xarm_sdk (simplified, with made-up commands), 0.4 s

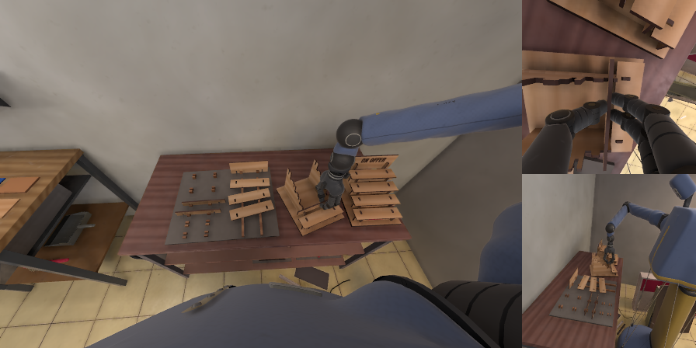R 517 -317 92, -7 -2 -100, -94 -33 7, 0, tips 0 -12 176, 15 10 178, -15 10 178. Camera 132 -12 793, 62 -3 -78, -5 -100 0
arm.set_servo_cartesian([517.1, -317.0, 91.6, 176.0, 0.3, -70.6])
arm.set_gripper_position(0)
arm.move_thumb(0.0, -12.2, 176.2)
arm.move_index(15.2, 10.3, 177.6)
arm.move_middle(-15.2, 10.2, 178.1)

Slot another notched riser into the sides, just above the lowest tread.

arm.set_servo_cartesian([517.8, -317.0, 78.2, 176.1, 0.3, -70.6])
arm.move_thumb(0.0, 11.3, 163.7)
arm.move_index(15.2, -8.7, 168.9)
arm.move_middle(-15.2, -9.4, 169.2)
